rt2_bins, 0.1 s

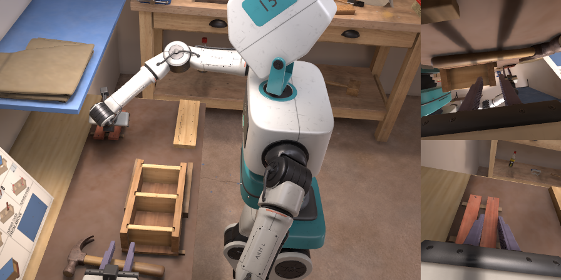R 581 -293 880, 0 -71 -71, -100 -1 0, 34. L 453 279 923, 0 -96 -29, 100 0 -1, 42. Base. Camera 250 1005 1974, -1 -75 -66, -100 -4 6

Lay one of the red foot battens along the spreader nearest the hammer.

0 120 128 135 128 128 128 255 128 128 128 128 128 128 172 128 128 128
